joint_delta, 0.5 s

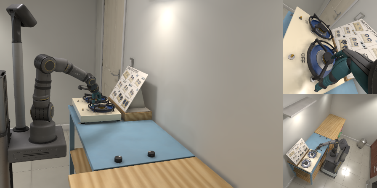R joints -72 -8 -44 123 14 27 -33, 401 212 115, 4 0 -100, 68 74 3, 61, tips 13 -11 103, 13 89 104, 5 36 62. Torso joints 488. Base. Camera 44 -1400 605, 37 90 -24, 93 -37 7

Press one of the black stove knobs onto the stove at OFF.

R568506462398480596524499t501500500i500500500m500500499 B500500500
